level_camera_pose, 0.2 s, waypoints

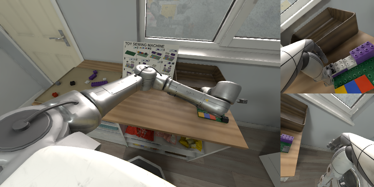R 593 286 105, 0 100 0, 63 0 78, 104, tips 9 -10 133, 25 112 135, 7 113 135, -11 113 131. L 398 479 354, 6 100 -1, -26 1 -97, 12, tips 16 -30 122, 18 -70 124, 7 -47 80, -11 -43 71. Base. Head 24 48. Camera 534, 0 74 67, 100 0 0
R648572276500600500563500578104t500500500i500500500m500500500r500500500 L599620338506600499474501403012t500500500i500500500m500500500r500500500 B500500500 E500500

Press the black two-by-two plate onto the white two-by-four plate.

L600620338501600500474500403006t501495500i501505500m500500501
